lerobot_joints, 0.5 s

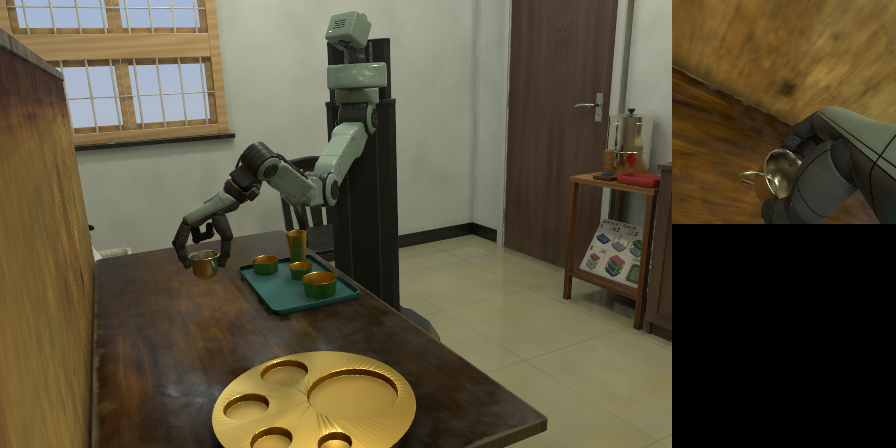R joints 15 59 59 -38 -94 52, 796 -313 818, 2 -10 -99, 21 -97 11, 55, tips 20 18 149, 31 93 150, 8 92 150, -14 50 69. Torso joints 364. Base. Camera 1885 134 1185, -96 -12 -25, -11 99 -5
{"j1.pos": 14.6, "j2.pos": 59.4, "j3.pos": 58.9, "j4.pos": -37.6, "j5.pos": -94.2, "j6.pos": 51.8, "grip.pos": 48, "thumb_x.pos": 19.6, "thumb_y.pos": 18.3, "thumb_z.pos": 148.7, "index_x.pos": 30.6, "index_y.pos": 92.9, "index_z.pos": 150.2, "middle_x.pos": 8.1, "middle_y.pos": 92.0, "middle_z.pos": 150.0, "ring_x.pos": -13.5, "ring_y.pos": 49.8, "ring_z.pos": 69.3, "t1.pos": 363.6, "forward.pos": 0.0, "left.pos": 0.0, "turn_left.pos": 0.0}

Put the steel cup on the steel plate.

{"j1.pos": 23.4, "j2.pos": 57.9, "j3.pos": 62.4, "j4.pos": -35.1, "j5.pos": -92.8, "j6.pos": 46.7, "grip.pos": 35, "thumb_x.pos": 20.5, "thumb_y.pos": 32.2, "thumb_z.pos": 146.8, "index_x.pos": 29.8, "index_y.pos": 86.2, "index_z.pos": 149.8, "middle_x.pos": 8.1, "middle_y.pos": 85.5, "middle_z.pos": 148.7, "ring_x.pos": -13.6, "ring_y.pos": 52.3, "ring_z.pos": 67.4, "t1.pos": 363.6, "forward.pos": 0.0, "left.pos": 0.0, "turn_left.pos": 0.0}
